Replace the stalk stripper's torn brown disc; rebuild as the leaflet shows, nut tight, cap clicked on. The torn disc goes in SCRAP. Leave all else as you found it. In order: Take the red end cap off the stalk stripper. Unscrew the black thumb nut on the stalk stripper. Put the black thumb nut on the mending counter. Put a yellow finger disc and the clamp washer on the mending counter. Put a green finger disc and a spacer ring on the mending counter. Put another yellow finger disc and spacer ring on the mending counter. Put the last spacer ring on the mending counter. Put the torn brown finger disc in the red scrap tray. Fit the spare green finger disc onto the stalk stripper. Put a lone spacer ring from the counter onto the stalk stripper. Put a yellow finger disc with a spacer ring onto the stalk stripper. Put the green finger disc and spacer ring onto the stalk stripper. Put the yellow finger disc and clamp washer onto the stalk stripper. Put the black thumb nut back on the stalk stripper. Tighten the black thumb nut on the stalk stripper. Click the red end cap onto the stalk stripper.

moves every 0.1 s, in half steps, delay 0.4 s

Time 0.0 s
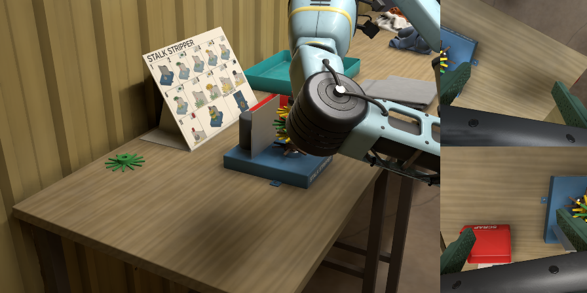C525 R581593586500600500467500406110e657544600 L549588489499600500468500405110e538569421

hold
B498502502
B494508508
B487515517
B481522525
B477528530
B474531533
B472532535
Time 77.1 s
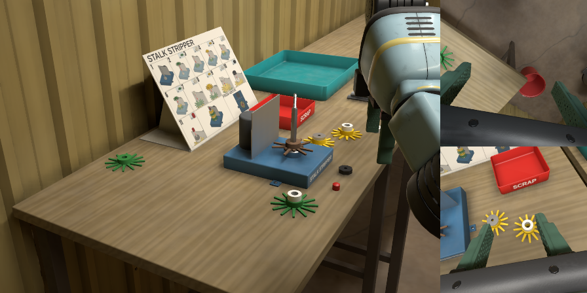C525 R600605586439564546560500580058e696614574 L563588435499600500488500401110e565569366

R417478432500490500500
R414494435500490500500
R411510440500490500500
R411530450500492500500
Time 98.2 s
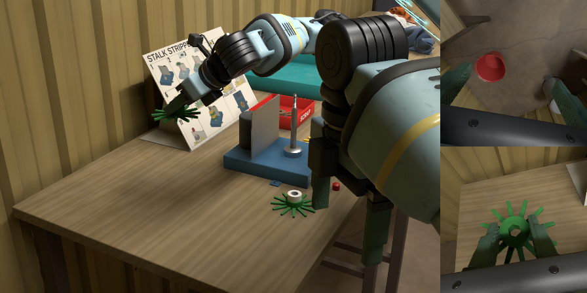C525 R474600516435564540552499586039e566569549 L536589377500600500529500404110e567569316

B455489431
R501498498500500500500 B459490437
B466491446
B474493458
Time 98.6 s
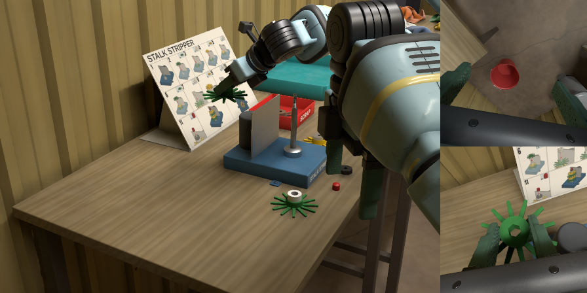C525 R506600550442564550565500576039e601570566 L544588402500600500512500401110e564569336

B484496473
hold
hold
hold
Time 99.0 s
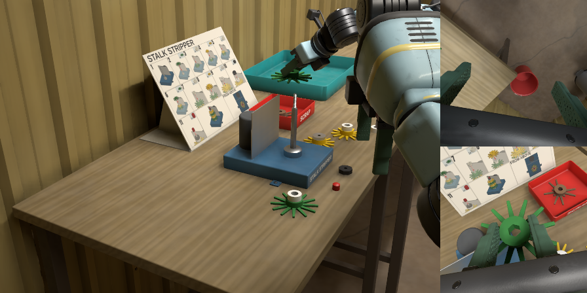C525 R549600581452564560578500563039e646570579 L559588428499600500493500400110e565569360

hold
hold
hold
hold
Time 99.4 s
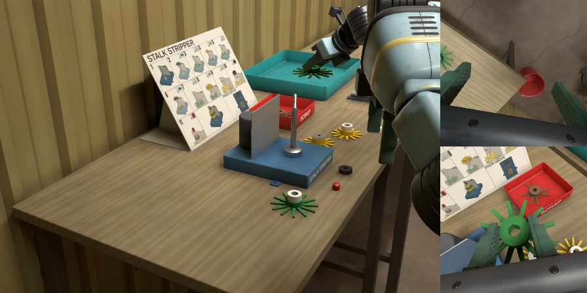C525 R560600587455564562581500559039e657570581 L563588434499600500489500401110e566569366

R498498500
R500486500
R499474496
R493470479500496500500
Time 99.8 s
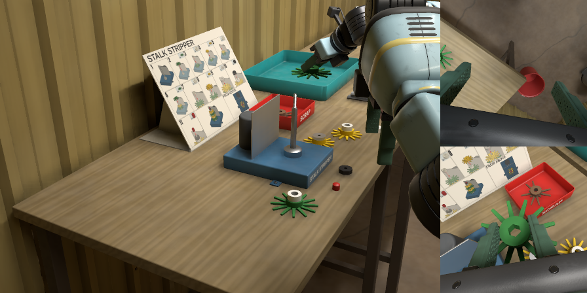C525 R560600587455564562581500559039e656570581 L563588434499600500489500401110e566569365

R482474459500490500500
R469484432500484500500
R459494411500478500500
R456504400500474500500
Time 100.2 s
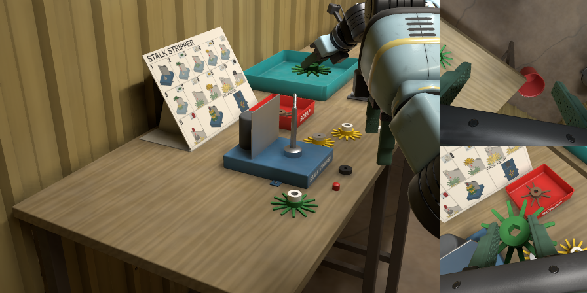C525 R560597587455564562581500559039e656568580 L563588434499600500489500401110e566569366

R456510398498474500500
R460516405498476500500
R465522416498478500500e455480478
R475524442498484500500
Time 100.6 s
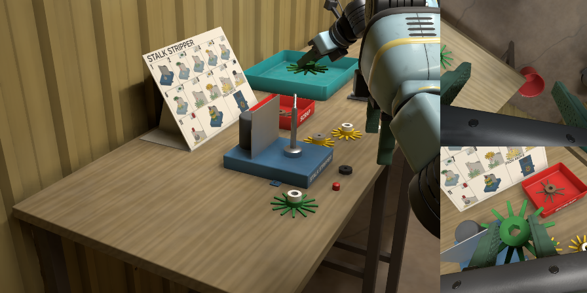C525 R554593573449564557574499567039e651558576 L563588434499600500489500401110e566569366

R486522470
R495512489500496500500
hold
R500500500500500500500
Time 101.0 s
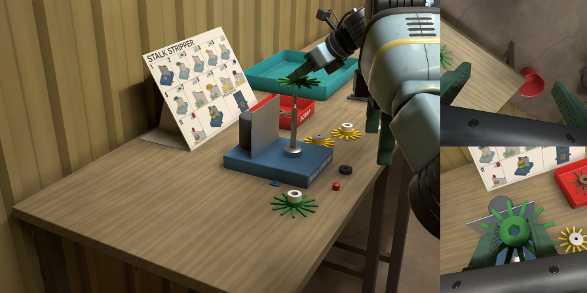C525 R545597553440564547561500579039e642551570 L562588434499600500489500401110e566569366

hold
R500502502
R500510502
R502522501
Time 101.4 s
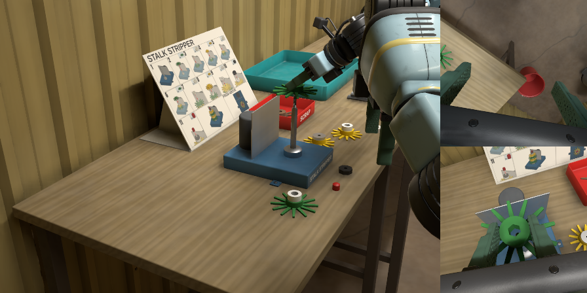C525 R543600549438565544558500581039e639550569 L563588434499600500489500401110e566569366

R502536501
R500546502
R500544500
R500538500
R502540500
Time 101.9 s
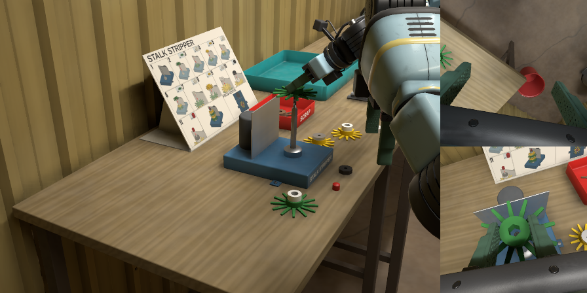C525 R543602549438565545558500581039e639551569 L563588434499600500489500401110e566569366

R502550500
R500562500
R500570500e474528504
R502570500e474530504
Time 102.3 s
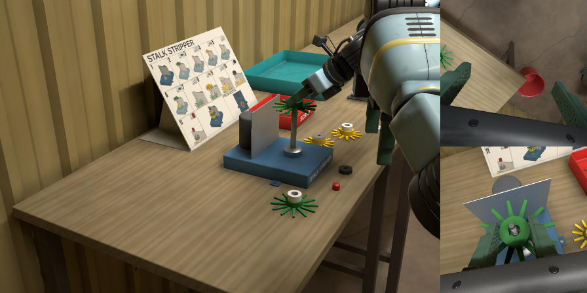C525 R543611549438565545558500581039e636554570 L562588434499600500489500401110e566569366

R502568501e474528502
R502558500e476522502
R502546500
R502532500
